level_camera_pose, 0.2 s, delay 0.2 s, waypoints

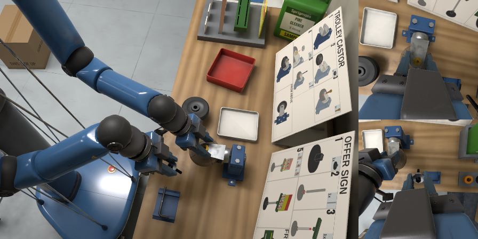R -42 762 292, 50 87 -2, -3 0 -100, 29. L 63 850 388, 56 82 -12, -21 0 -98, 42. Base. Camera 962, -2 87 50, 100 3 0
R489690323550587498497500400029 L516712347556582488479500402042 B500500500

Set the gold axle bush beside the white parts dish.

R490690323550587499498500400000 L516712347556582488479500402000 B500501500
